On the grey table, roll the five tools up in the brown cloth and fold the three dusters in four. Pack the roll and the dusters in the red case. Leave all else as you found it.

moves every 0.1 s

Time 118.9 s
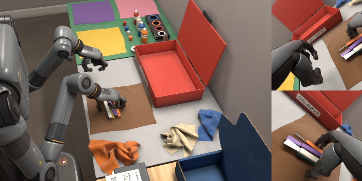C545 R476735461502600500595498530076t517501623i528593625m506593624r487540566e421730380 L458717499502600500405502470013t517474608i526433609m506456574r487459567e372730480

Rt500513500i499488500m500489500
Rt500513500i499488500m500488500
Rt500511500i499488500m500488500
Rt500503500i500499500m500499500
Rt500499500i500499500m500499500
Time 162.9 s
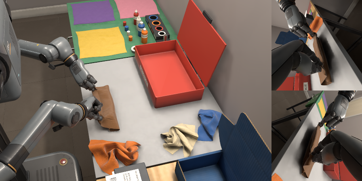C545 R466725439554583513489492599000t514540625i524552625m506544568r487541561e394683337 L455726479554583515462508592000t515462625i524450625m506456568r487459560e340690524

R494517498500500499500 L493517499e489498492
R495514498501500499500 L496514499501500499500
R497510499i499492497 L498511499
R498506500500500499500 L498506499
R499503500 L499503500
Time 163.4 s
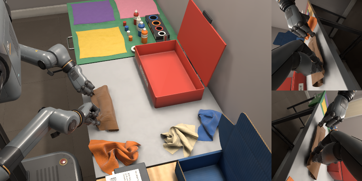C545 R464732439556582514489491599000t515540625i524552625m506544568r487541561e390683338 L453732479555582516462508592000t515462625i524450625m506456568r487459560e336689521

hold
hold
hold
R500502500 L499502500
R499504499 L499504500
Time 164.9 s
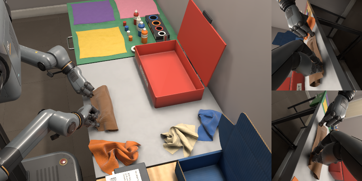C545 R463734438556582514488491599000t515540624i524553626m506544569r487541561e389683338 L452734479555582516462508592000t515463624i524450625m506456569r487459561e336689522

R500500496t502483499i502517499m500500506r500499505 L498500503t502515499i502480501m500500506r500501505
R500500497i502515499 L498500503i502481500
R500500497i501507500 L499499503i501491499
R500499497r500500501 L499499503i500498499
R500499497 L498500503
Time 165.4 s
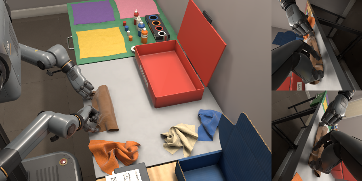C545 R463734436556582514488491599018t517523623i526571625m506544575r487540566e389681336 L452734481555582515462508592018t516477623i526429625m506456575r487460566e335688523

R500500497 L498500503
R500500497 L499500503
hold
hold
hold
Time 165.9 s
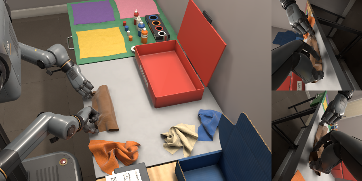C545 R463734435556582514488491599018t517523623i526570625m506544575r487540567e389680335 L451734482555582516462508592019t516478623i526430625m506456575r487460566e334687524

hold
hold
hold
R498499499 L497498500
R496497499 L495496500
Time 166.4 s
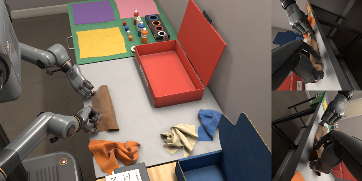C545 R463734435556582514489491599018t517523623i526570625m506544575r487540567e389680335 L451734482555582516462508592019t516478623i526430625m506456575r487460566e334686524

R493493497 L492492500499500501500
R491490496500500501500 L491488500498500502500
R495490496499501504500 L494486501498499505500
R499490496499501506500 L499485501497499507500e513494522
R502489497500501507500e520491489 L501485501496499508500e533475560
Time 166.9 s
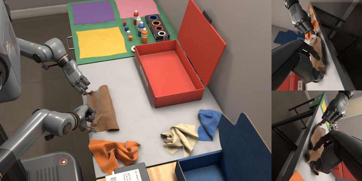C545 R460730433553584513490491599018t517523623i526570625m506544575r487540567e389677332 L447728482550585514461509592019t516478623i526430625m506456575r487460566e334683529

R502490500500501508500e549476476 L502487499496499508500e556451585
R502491500499501508500e577454468 L501491501496498508500e568433580
R502492497499501508500e583440475 L500494504496497509500e566429558
R503492494500502508500e572438488 L500494505496494509500e552440535
R503492493500504509500e557443498 L502493504496491507500e539457518
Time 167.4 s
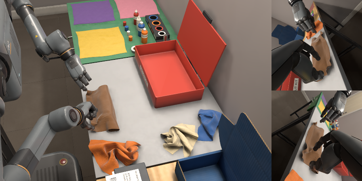C545 R461724431539591510494492599018t517523623i526570625m506544575r487540567e424653321 L447722483535593510454508588019t516478623i526430625m506456575r487460566e365653564

R503492493500506510500e545449505 L503493501495489507500e531470510
R505492494500508510500e534456508 L505493500495487507500e529475507
R507493494500509509500e525464508 L507494499495486507500e527481503
R509493495500509509500e519470508 L510494498495486507500e523489500
R511493495500509510500e513476507 L512494497495487507500e519495499
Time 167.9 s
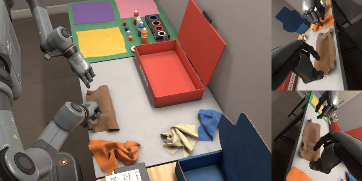C545 R463720427524597504510493599018t517523623i526570625m506544575r487540567e442630325 L450719483521597508432508573019t516478623i526430625m506456575r487460566e380641567

R512493496500509509500e509481505 L512495496496487507500e518501498
R512494497500509509500e506486504 L514495496496487507500
R514496496500509509500e505490505 L516496495495487507500
R515497496500509509500 L517497494496487506500
R514498497499508508500 L517498494497488506500
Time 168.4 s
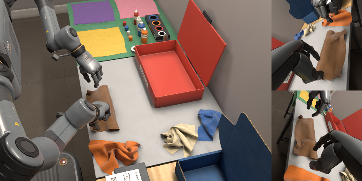C545 R470718425507600502529496596018t517523623i526570625m506544575r487540567e445623327 L458717480506600503415504553019t516478623i526430625m506456575r487460566e390643566

R512499498499506506500 L514499495497490505500
R508499499500504504500 L510499496497494503500
R504499499500502502500 L506499497498497501500
L502500499500498500500
hold
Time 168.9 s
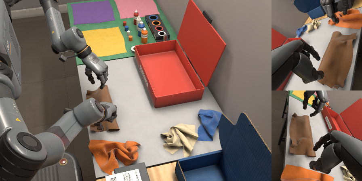C545 R474717424500600501535499594018t517523623i526570625m506544575r487540567e447621328 L463717478501600500410501543019t516478623i526430625m506456575r487460566e395645564

L499500500500500500500
hold
L500500500i500499500
Lt500505501i501493501m500500506r500500502
Lt500517502i502482502m500495524r501502516
Lt500527500i503471499m500470543r499483544
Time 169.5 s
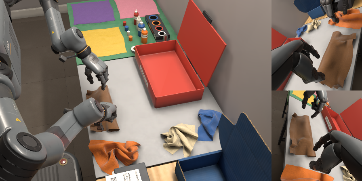C545 R474717424500600501535499594018t517523623i526570625m506544575r487540567e447621328 L463717478500600500410501543037t516489625i527416627m506454593r487462578e395645564

Lt501528498i503473497m500448540r497451551
Lt501519497m500449522r495438534
Lm500466505r496452509
Lt500503499m500484500r498478499
Lr499490498
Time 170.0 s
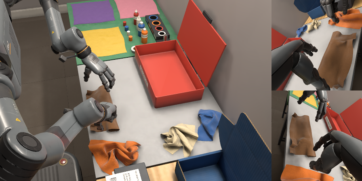C545 R474717424500600501535499594018t517523623i526570625m506544575r487540567e447621328 L463717478501600500410501543096t517512622i529394623m506395625r482396622e395645564

Lt500497501i499508501m500505500r500503499
L501500498500498500500t500492502i499509502m500511500r501509500
L503500496500496500500t500490502i499507501r500505500
R501500500 L505500492500493500500t500493501i500504500r500505500
L506500489500490500500t500499500i500500499m500499500
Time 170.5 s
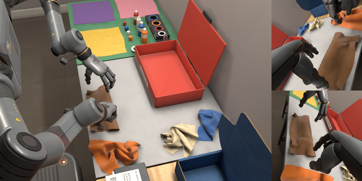C545 R474717424500600501535499594018t517523623i526570625m506544575r487540567e447621329 L464717476500600499407500536082t517503624i528405625m506405625r483404621e397648563

L507500488500488500500t500496501i500502500m500501500
L508501487500487500500t499499500i500501500m500501500
L508502486500487500500t500498500i500502500m500501500
L507502486500487500500t500495501i500504501m500501500e519517484
L507502487500487500500t500503499i500499500m500500499
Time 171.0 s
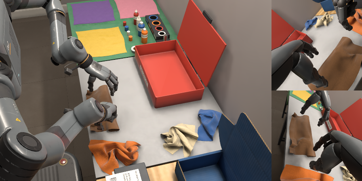C545 R474717424500600501535499594018t517523623i526570625m506544575r487540567e447621329 L469718468500600499401500511076t517499625i528407625m506405625r483405621e406658555

L507503487500487500500t500502500i500499500m500501500
L506504488500486500500t500498500i500502500m500501500
L505505488500486500500t500492501i500505501m500502501
L505510487500487500500t500492500i500505500m500502500
L506515488500488500500t500504499i500496499m500498500
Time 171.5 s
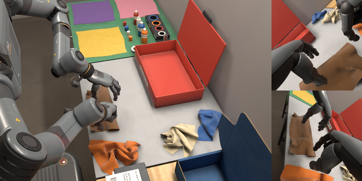C545 R474717424500600501535499594018t517523623i526570625m506544575r487540567e447621328 L472722462500600499401500485069t517494625i527411625m506407625r483405621e414668545

L504520491500489500500m500498500e507514481
L502522495500492501500t500506499m500498500
L501521498500496500500i500499500
L500518500
L500512500500500500500
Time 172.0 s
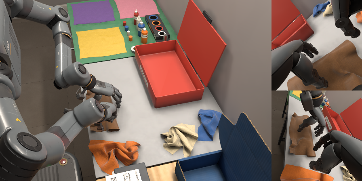C545 R474717424500600501535499594018t517523623i526570625m506544575r487540567e447621329 L473732460500600499403500475080t517501624i528405625m506405625r483405621e415675538

L500507500
hold
hold
L499500500
hold
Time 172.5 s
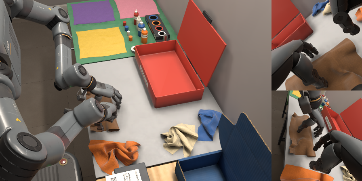C545 R474717424500600501535499594018t517523623i526570625m506544575r487540567e447621329 L473734460499600499403499475080t517501624i528405625m506405625r483405621e415675538

hold
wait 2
L500502500
L500503500
L500503500
L500502500
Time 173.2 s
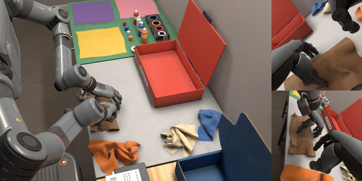C545 R474717424500600501535499594018t517523623i526570625m506544575r487540567e447621329 L473735460499600499403499475080t517501624i528405625m506405625r483405621e414676537

L500502500
L500503500
L500503500
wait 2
Lt500499500i500501500m500501500r500501500
L500499500t500495500i500505500m500505500r500505500
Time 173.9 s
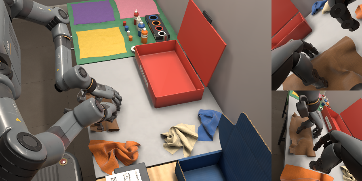C545 R474717424500600501535499594018t517523623i526570625m506544575r487540567e447621329 L473736460499600499403499475079t517501624i528405625m506405625r483405621e414676537

hold
Lt500495500i500505500m500505500r500505500
Lt500496500i499505500m500505500r500505500
Lt500496500i499505500m500505500r500505500
Lt500496500i500505500m500505500r500505500
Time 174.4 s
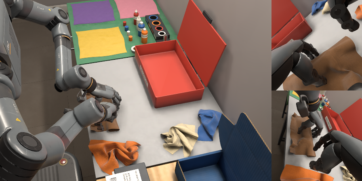C545 R474717424500600501535499594018t517523623i526570625m506544575r487540567e447621329 L473736460499600499403499475064t517494624i527414625m506413625r484413621e414676537

Lt500496500i500505500m500505500r500505500
Lt500496500i500505500m500505500r500505500
Lt500496500i500505500m500505500r500505500
Lt500496500i500505500m500505500r500505500
Lt500496500i500505500m500505500r500505500
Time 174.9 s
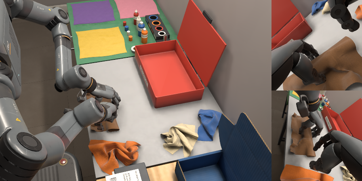C545 R474717424500600501535499594018t517523623i526570625m506544575r487540567e447621329 L473736460499600499403499475051t517488624i526421625m506421625r485421621e414676537

Lt500496500i500505500m500505500r500505500
Lt500496500i500505500m500505500r500505500
Lt500495500i500505500m500506500r500505500
Li500505500m500506500r500505500
Lt500499500i499505500m500506500r500505500
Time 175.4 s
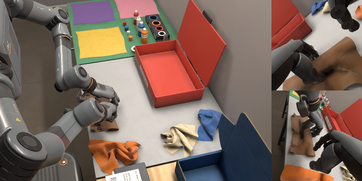C545 R474717424500600501535499594018t517523623i526570625m506544575r487540567e447621329 L473736460499600499403499475043t517487624i526426625m506427625r485428621e414676537

Li499506500m500507499r500506500
Li499506500m500507499r501506500
Lt499498500i499507500m500507499r501506500
Li499508499m500507499r501507499
Lt499497500i499509499m500507499r501507499
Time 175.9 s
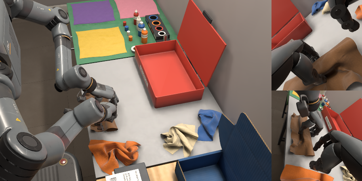C545 R474717424500600501535499594018t517523623i526570625m506544575r487540567e447621329 L473736460499600499403499475043t517492624i525433626m506433625r486434622e414676537

Lt500497500i499508499m500507499r501507499
Lt500497500i500503499m500507499r501506499
Lt500497500m500507499r501506500
Lm500507499r501506500
Lt500492500i500504499m500502498
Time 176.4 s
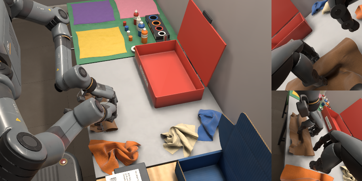C545 R474717424500600501535499594018t517523623i526570625m506544575r487540567e447621329 L473736460499600499403499475043t517497623i525436625m506439626r486441622e414676537

Lt500486500i499506499m500503498r500503499
Lt500481500i499509498m500504498
hold
Lt500481499i499510497m500505498r500504499
hold
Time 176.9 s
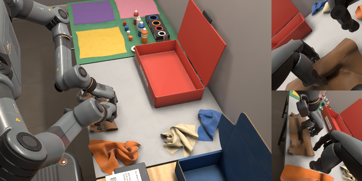C545 R474717424500600501535499594018t517523623i526570625m506544575r487540567e447621329 L473735460499600499403499475042t517496623i525437625m506439625r486441622e414676537

Lt500480499
Li499510497m500506498r500505498
hold
hold
hold
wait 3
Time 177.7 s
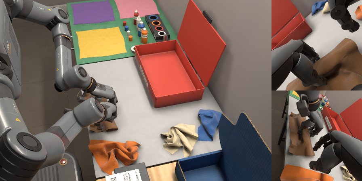C545 R474717424500600501535499594018t517523623i526570625m506544575r487540567e447621329 L473735460499600499403499475041t517496623i525437625m506440625r486442622e414676537

hold
hold
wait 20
L500499501
L500496501
L501490502t500480499i499510497m500506498
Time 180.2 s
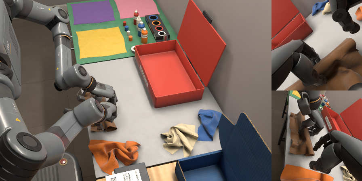C545 R474717424500600501535499594018t517523623i526570625m506544575r487540567e447621329 L473734460500600499403499475036t517493623i525440624m506441624r487444621e414676537

L501487504i499510497m500506498e503493506
L502485508i499509498m500506499e502490509
L504484512t501485499i499509499m500507499
L505485515t501491499i499507500m500506500
L506487517t500491498i499508498m500507499
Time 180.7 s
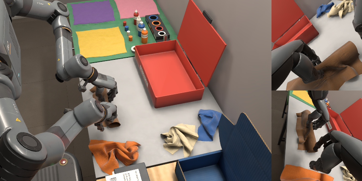C545 R474717424500600501535499594018t517523623i526570625m506544575r487540567e447621328 L475726466499600499403499475012t517477623i524449624m506448624r487446620e414671542

L507489518t501489498i499510498m500508499
L507489518t501488498i499510497m500508498
L506489518t501487498i499511497
L506489518t501485497
L506489519e495486512
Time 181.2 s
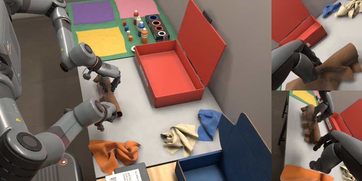C545 R474717424500600501535499594018t517523623i526570625m506544575r487540567e447621329 L479720476499600499403499475011t517479623i524452624m506451626r487446620e410665549

L506489519t501483497
L506490519
L506491519
L505492517
L504492514
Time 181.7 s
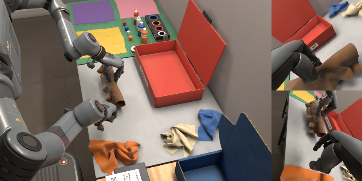C545 R474717424500600501535499594018t517523623i526570625m506544575r487540567e447621329 L481715486499600499403499475011t516479624i524452624m506451626r487446620e406659555

L503495510
L502497506
L501498503
hold
hold
hold
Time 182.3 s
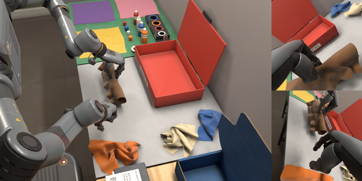C545 R474717424500600501535499594018t517523623i526570625m506544575r487540567e447621329 L482714489499600499403499475011t516479624i524452624m506451626r487446620e405657557

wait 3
L500498501
L501494502
L504489503500500499500
L506485505
L508482507501500499500e502488504
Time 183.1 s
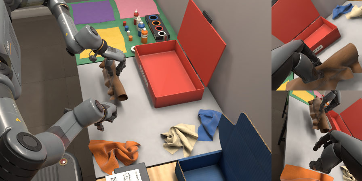C545 R474717424500600501535499594018t517523623i526570625m506544575r487540567e447621329 L484710490500600499403500475011t516479624i524452624m506451626r487446620e405655557

L509480507501500498500e502487504
L512481508e502489503
L514483509500500499500e503490502
L517485509501500498500e503492502
L518489509501500497500e504494500
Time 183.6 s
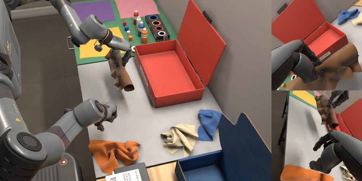C545 R474717424500600501535499594018t517523623i526570625m506544575r487540567e447621329 L491700495503600501403504475011t516479624i524452624m506451626r487446620e407649559

L520491509500500496500
L520492509501500497500
L520493508501500497500
L521494508501500497500
L522496508501500497500
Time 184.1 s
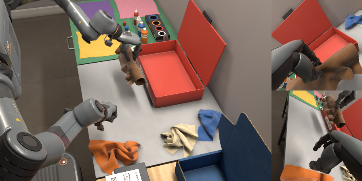C545 R474717424500600501535499594018t517523623i526570625m506544575r487540567e447621329 L503696500509600502404509475011t516479624i524452624m506451626r487446620e410648558

L522496508500500497500
L522497508500500497500
L522498507501500496500
L522499506501500496500e509499495
L522500506501500496500
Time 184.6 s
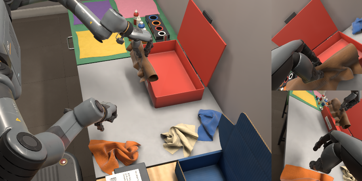C545 R474717424500600501535499594018t517523623i526570625m506544575r487540567e447621329 L515695504515599503404515476011t516479624i524452624m506451626r487446620e414648555

L522500507501500496500
L522501506501500496500
L522501506501500496500
L522502506501500496500
L521502506501500496500
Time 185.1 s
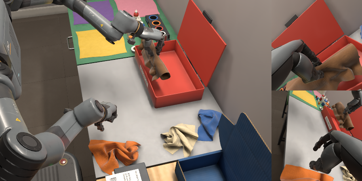C545 R474717424500600501535499594018t517523623i526570625m506544575r487540567e447621328 L528696508522597505406522476011t516479624i524452624m506451626r487446620e419650551

L521503505501500496500
L522503506501500495500e509503491
L522503506501500495500e509502491
L522504505501500495500e508505490
L521506505501500494500e508508489
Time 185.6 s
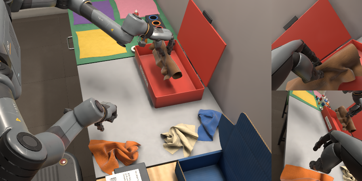C545 R474717424500600501535499594018t517523623i526570625m506544575r487540567e447621329 L541698511529595507408530477011t516479624i524452624m506451626r487446620e424652546

L520508505501500493500e506510489
L519511505502500493500e506511488
L517513504502500492500e505513487
L516515504501500492500
L512519503501500492500
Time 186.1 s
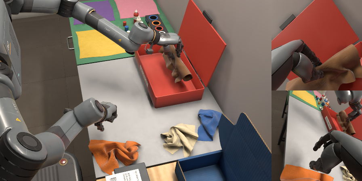C545 R474717424500600501535499594018t517523623i526570625m506544575r487540567e447621329 L552705514542590510413543478011t516479624i524452624m506451626r487446620e428659538

L507521502502499492500
L503520501502500493500
L501518500501500495500
L500513500500500497500
L500507499500500498500
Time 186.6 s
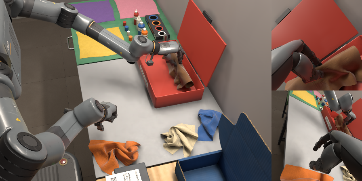C545 R474717424500600501535499594018t517523623i526570625m506544575r487540567e447621329 L554715515551585512418552479010t516479624i523453624m506451625r487446620e427668532

hold
L500500500
hold
hold
hold
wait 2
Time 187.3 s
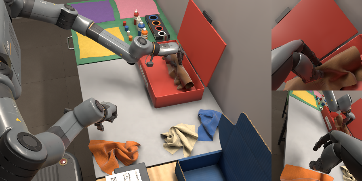C545 R474717424500600501535499594018t517523623i526570625m506544575r487540567e447621329 L554716515552585513418553479010t516479624i523453624m506451625r487446620e427668531

L499498500
hold
hold
L500500500
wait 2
L500501500
